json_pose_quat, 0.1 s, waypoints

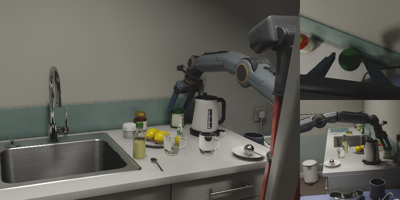R 889 451 98, 36 32 -87, 67 -74 0, 95. Camera -905 429 513, 97 9 -20, 10 -100 2
{"arm": {"position": [0.889, 0.451, 0.098], "rotation": [0.089, -0.903, -0.349, -0.234], "gripper": 0.095}}

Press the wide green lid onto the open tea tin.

{"arm": {"position": [0.889, 0.451, 0.102], "rotation": [0.089, -0.903, -0.349, -0.236]}}
